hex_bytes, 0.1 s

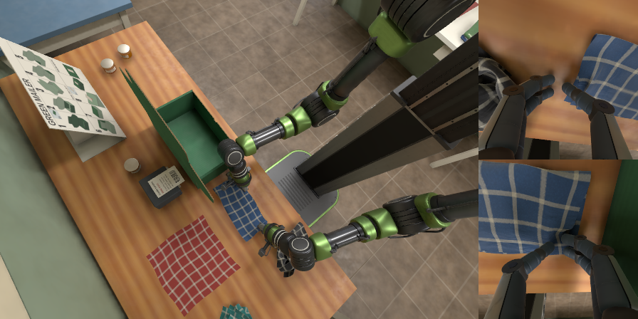R 99 915 209, -1 100 2, -67 -2 74, 11, tips 0 -14 146, 12 13 146, -12 15 147. L 219 916 2, -1 100 1, -71 -1 71, 11, tips 0 14 146, 12 -14 147, -12 -14 147. Base. Camera 934, 11 94 32, 99 -12 0

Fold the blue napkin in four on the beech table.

7F48007C07E67F97FFDE28008008008008007F380080080080C7C97C9800800800DFC800800800800800800800800800800800800
